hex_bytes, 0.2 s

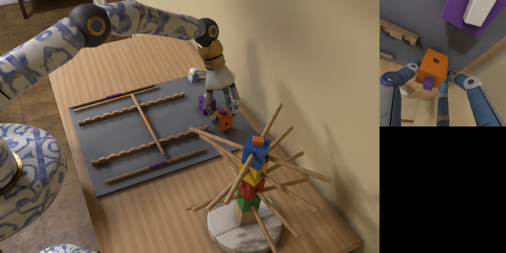R 119 736 845, 31 90 -30, 90 -17 40, 29, tips 0 -51 152, 8 4 147, -6 4 146. Base. Camera 807, 0 68 73, 100 0 0

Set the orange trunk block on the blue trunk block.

6E580E6CB7E182A781E63800800800800800800800800800800800800
